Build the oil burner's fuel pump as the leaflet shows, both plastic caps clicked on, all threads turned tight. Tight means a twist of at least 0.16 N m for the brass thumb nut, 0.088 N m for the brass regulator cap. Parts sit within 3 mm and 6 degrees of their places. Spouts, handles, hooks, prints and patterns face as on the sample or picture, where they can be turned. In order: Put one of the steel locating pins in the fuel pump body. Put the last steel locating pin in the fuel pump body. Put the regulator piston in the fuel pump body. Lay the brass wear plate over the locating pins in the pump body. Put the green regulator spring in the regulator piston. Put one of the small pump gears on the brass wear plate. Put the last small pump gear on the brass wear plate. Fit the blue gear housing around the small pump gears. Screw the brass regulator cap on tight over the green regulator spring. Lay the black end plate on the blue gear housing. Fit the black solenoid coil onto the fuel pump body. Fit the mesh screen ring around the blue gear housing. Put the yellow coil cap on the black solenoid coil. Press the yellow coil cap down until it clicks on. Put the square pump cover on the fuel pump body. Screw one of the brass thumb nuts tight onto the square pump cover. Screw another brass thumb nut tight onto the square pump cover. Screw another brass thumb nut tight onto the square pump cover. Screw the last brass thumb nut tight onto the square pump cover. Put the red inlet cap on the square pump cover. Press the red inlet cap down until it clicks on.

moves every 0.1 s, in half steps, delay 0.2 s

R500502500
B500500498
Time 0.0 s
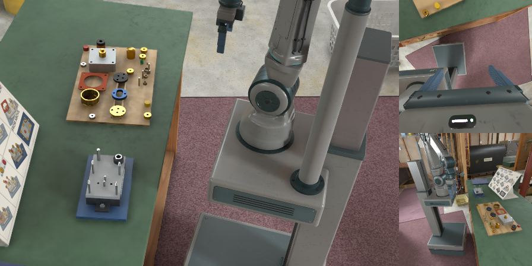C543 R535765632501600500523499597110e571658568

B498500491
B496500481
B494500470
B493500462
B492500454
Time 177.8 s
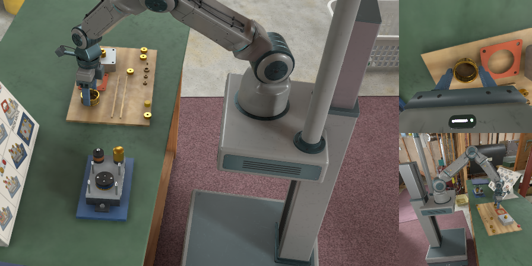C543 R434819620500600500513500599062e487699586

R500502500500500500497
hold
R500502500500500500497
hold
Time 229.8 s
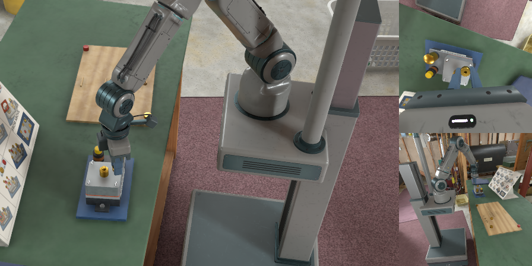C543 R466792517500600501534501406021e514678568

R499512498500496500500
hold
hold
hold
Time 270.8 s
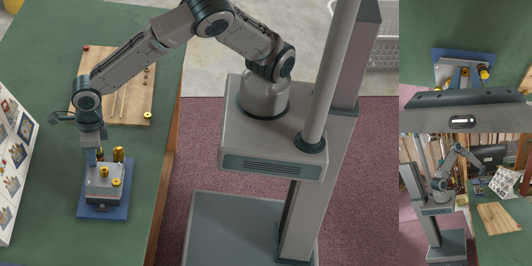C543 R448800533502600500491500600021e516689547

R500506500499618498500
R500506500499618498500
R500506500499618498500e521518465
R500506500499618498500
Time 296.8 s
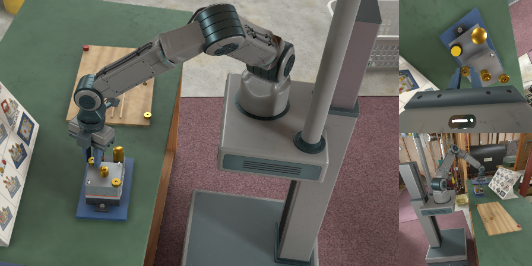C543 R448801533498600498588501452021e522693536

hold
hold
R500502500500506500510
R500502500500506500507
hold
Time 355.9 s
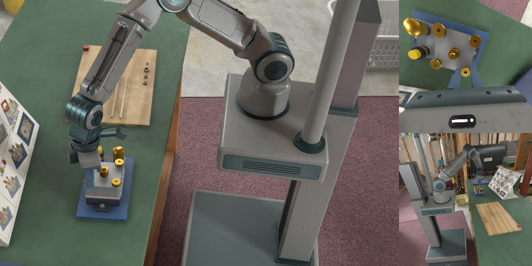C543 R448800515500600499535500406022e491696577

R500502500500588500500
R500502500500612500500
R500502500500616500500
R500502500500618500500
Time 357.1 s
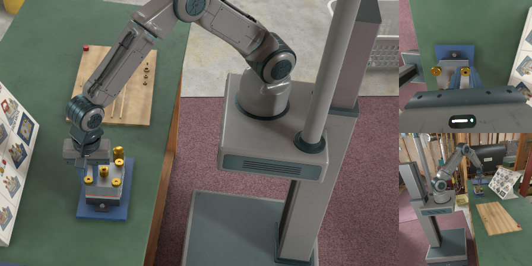C543 R448801515499600501400499502022e502690562

R500502500499616498500
R500502500500616500500e526500465
R500502500499616498500
R500502500499618498500
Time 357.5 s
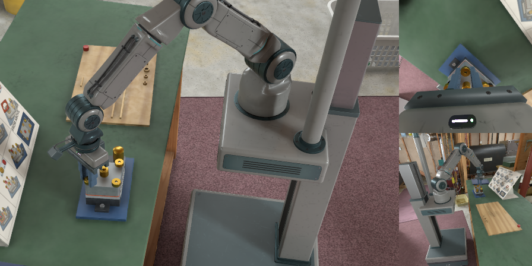C543 R448801515500600501426499568022e506690556

R500502500499618498500
R500502500500618500500
R500502500500616500500
R500502500500616500500
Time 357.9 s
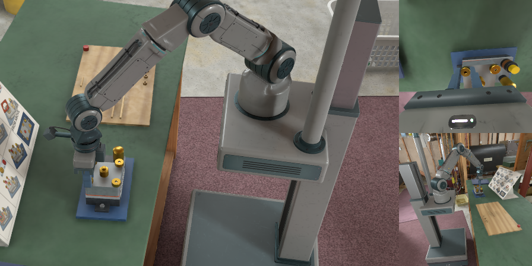C543 R448801515500600500510500600022e511691549

R500502500500616500500
R500502500501618497500
R500504500501618497500e525514463
R500504500501618497500
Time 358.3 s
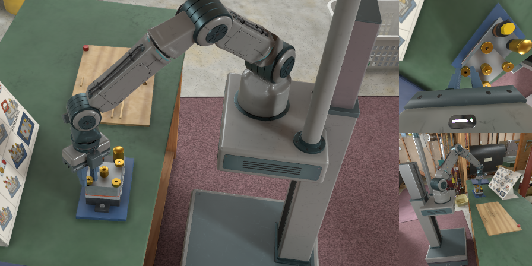C543 R448801515500600500579500561022e515692543

R500504500502616499500
R500504500502616499500
R499504498499610498500
R499504498499572498500
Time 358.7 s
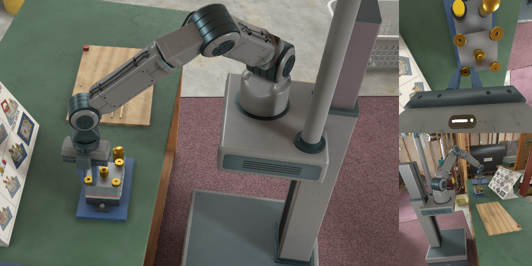C543 R448801515500600499599500483022e520695536

hold
R499504498500504500500
hold
hold
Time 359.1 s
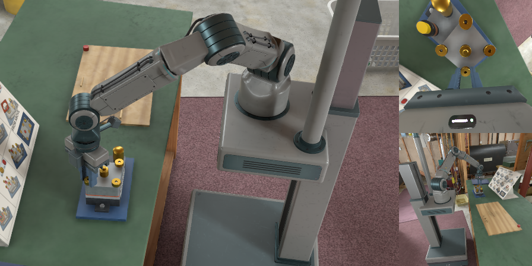C543 R448801515500600499577500436022e522697532

R500504500500492500510
R500504500500480500509
R500504500500444500500
R500502500500408500500
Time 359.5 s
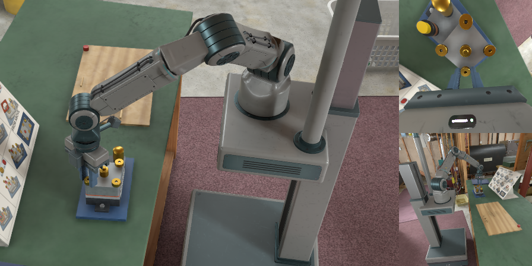C543 R448801515500600499578500438032e522697532

R501500502500388500500
R500500500500384500500
R500502500500384500500
R500502500498384501500
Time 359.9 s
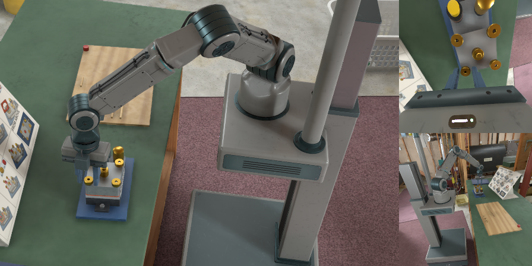C543 R448801515500600500600500496031e519695537

R501502502498384501500
R501502502500384500500e484488527
R500502500500384500500
R500502500500384500500
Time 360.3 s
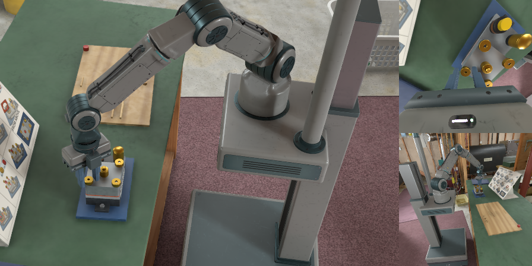C543 R448801515501600500572500570031e515692543

R499500503500384500500
R501500502500384500500
R500502500498384501500
R500502500498384501500
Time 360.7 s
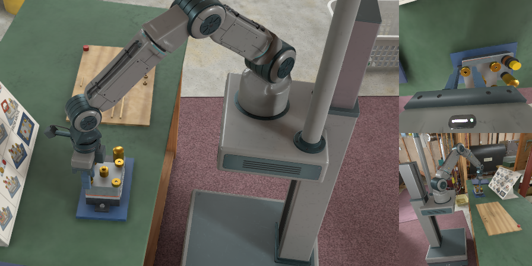C543 R448801515501600501498499600031e511691549

R498502501500384500500
R500502500500384500500
R500502500500384500500
R501502502498384501500
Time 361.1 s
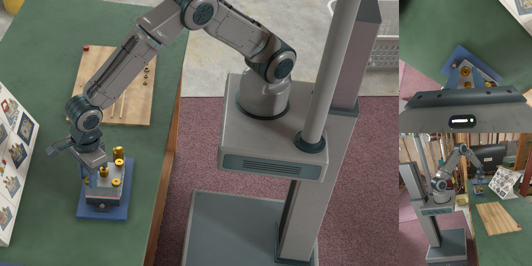C543 R448801515500600501433499574031e506690556

R500502500498384501500
R500502500500384500500e484502527
R500502500501384502500
R502502499500384500500
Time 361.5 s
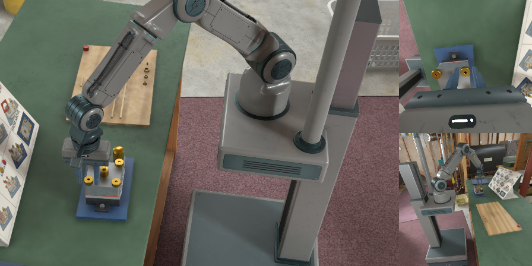C543 R448801515500600500400500492031e502690562

R503502501500384500500
R501504502500384500500
R500502500498384501500
R500502500498386501500
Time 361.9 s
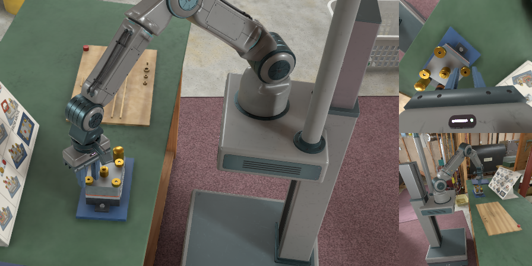C543 R448801515499600500438500422031e498692568

R500502500500398500500
R500502500500414500500
R500502500500436500500
R501502502500456500500
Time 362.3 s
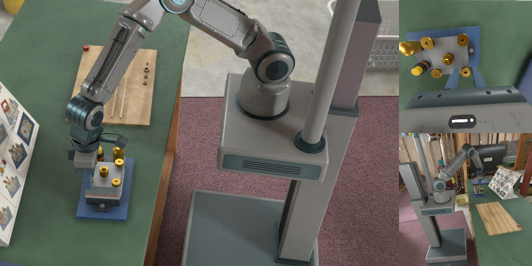C543 R448801515499600500508500400031e493694575

R501502502500478500500
hold
R500502500
R500502500500500500480
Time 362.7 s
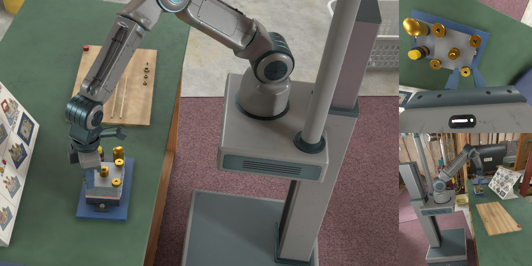C543 R448801515500600499535500406031e491696577

hold
hold
hold
R500502500500508500500
R500502500500546500500
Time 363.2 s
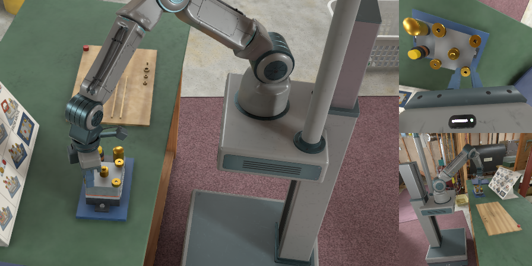C543 R448801515500600499535500406022e491696577

R500502500500588500500
R500502500500612500500
R500502500500616500500
R500502500500618500500
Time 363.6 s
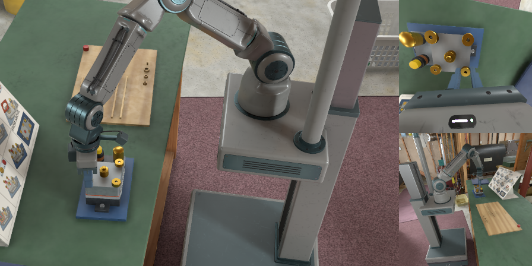C543 R448801515499600499505499400022e492695575

R500502500500618500500
R500502500500618500500
R500502500500616500500
R500502500502616499500e529492462
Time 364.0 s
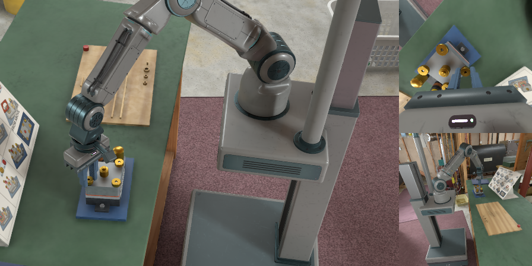C543 R448801515499600500430499428022e497692569

R500502500501618497500
R500502500499618498500
R500504500500616500500
R500504500500616500500
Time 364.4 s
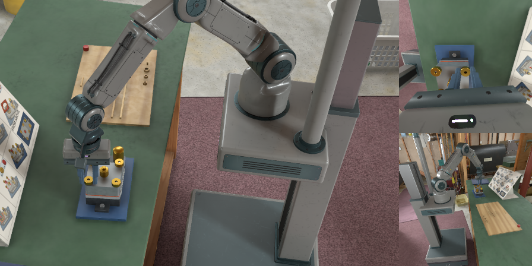C543 R448801515499600501400499502022e502690562

R500502500499618498500
R500502500499618498500
R500502500499616498500
R500504500500616500500
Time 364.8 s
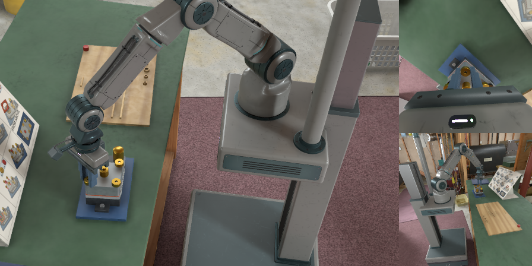C543 R448801515499600501434499575022e507690555

R500504500499618498500
R500504500499618498500
R500504500500616500500e526506465
R500504500502616499500
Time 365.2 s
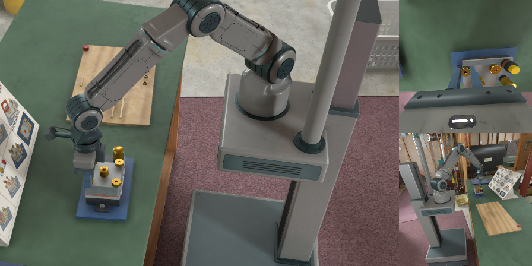C543 R448801515500600500510500600022e511691549

R500504500502618499500
R500504500502618499500
R500504500501616497500
R500504500499616498500
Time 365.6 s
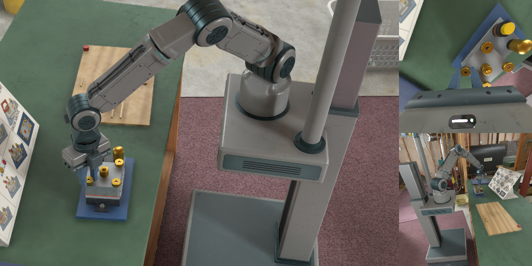C543 R448801515500600500580500561022e515692543

R500504500499616498500
R500504500501618497500
R500504500501610497500
R499504498499572498500
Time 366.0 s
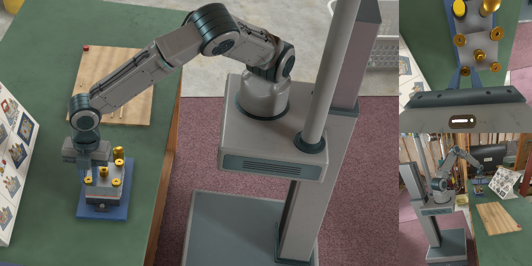C543 R448801515500600499600500493022e519695537

hold
hold
hold
R499504498500494500510
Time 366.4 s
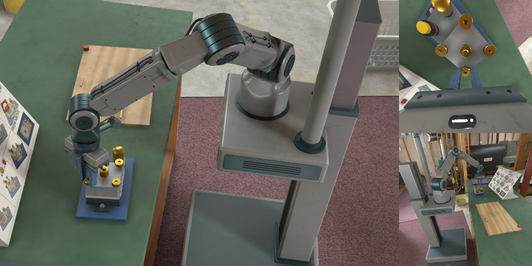C543 R448801515500600500577500436022e522697533

R500504500500482500508
R500504500499444498500e492490513
R501502502497408499500
R501500502498388501500
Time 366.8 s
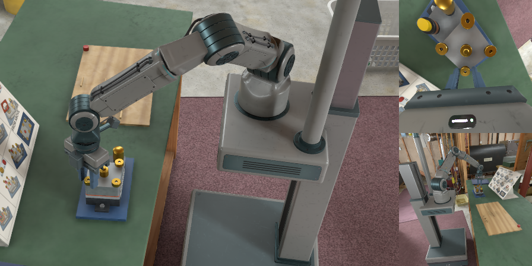C543 R448801515500600500582500442030e522697533

R500500500499384503500
R500502500500384500500
R500502500500384500500
R501502502500384500500
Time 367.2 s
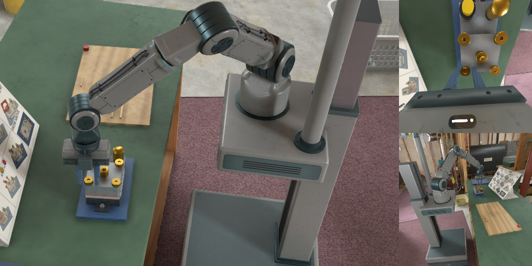C543 R448801515500600500599500516030e518694538

R501500502500384500500
R500502500500384500500
R498502501498384501500
R500502500498384501500
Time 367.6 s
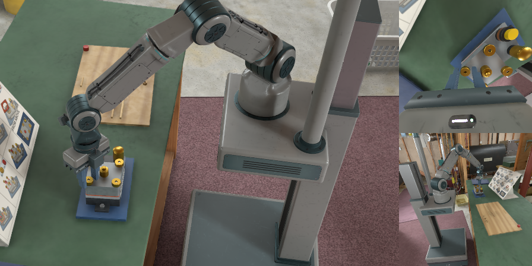C543 R448801515501600501556499583030e514692545

R501502502500384500500e486492526
R500502500500384500500
R500502500500384500500
R498500501498384501500
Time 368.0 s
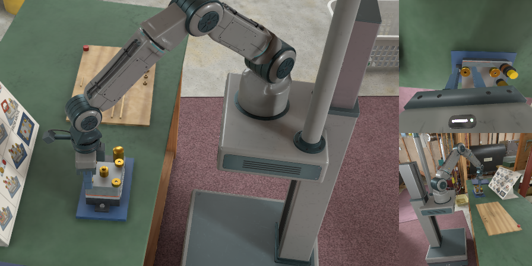C543 R448801515500600501478499598030e509691551

R500502500498384501500
R500502500501384502500
R501502502501388502500
R500502500500400500500
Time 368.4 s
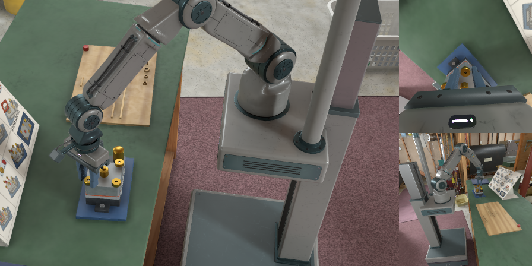C543 R448801515500600500414500551030e505690557

R500502500500414500500
R500502500500436500500
R503502501500456500500
R501502502500478500500
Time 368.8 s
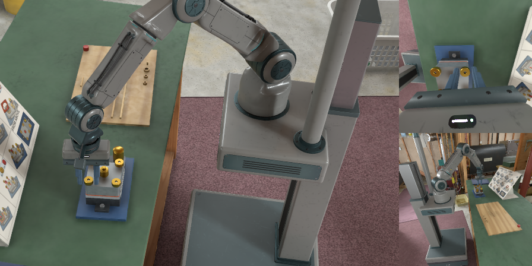C543 R448801515499600501401499486030e501691562

R500502500
hold
R502502499500500500480
hold
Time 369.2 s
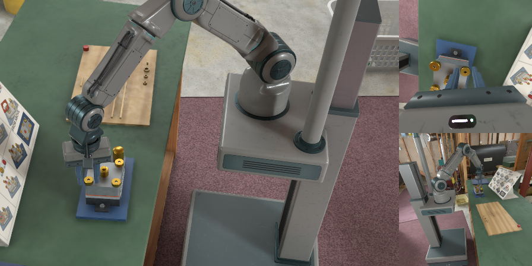C543 R448801515499600501404499472030e500691564

hold
hold
R500502500500508500500
R500502500500542500500
R500502500500578500500
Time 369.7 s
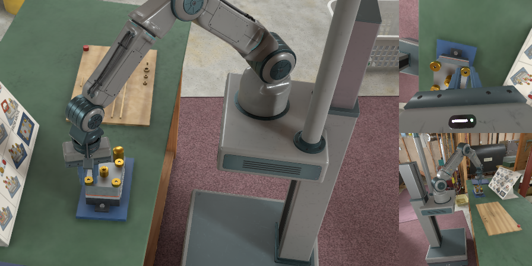C543 R448801515499600501404499472021e500691564

R500502500500600500500
R500502500500604500500
R500502500500604500500
R500502500500604500500
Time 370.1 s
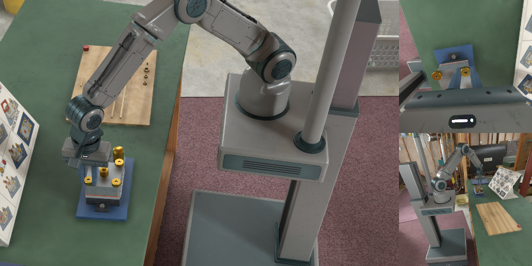C543 R448801515499600501401499517021e503690561

R500502500500604500500e524500468
R500502500499604498500
R500502500499604498500
R500502500500604500500
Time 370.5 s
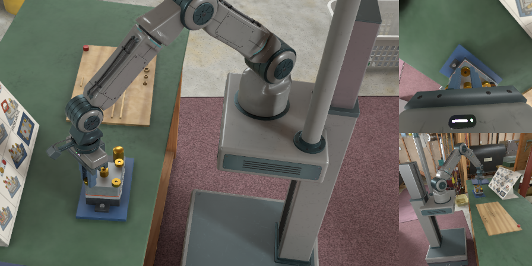C543 R448801515500600501438499578021e507690555

R500502500500604500500
R500502500500604500500
R500502500500604500500
R500504500500604500500
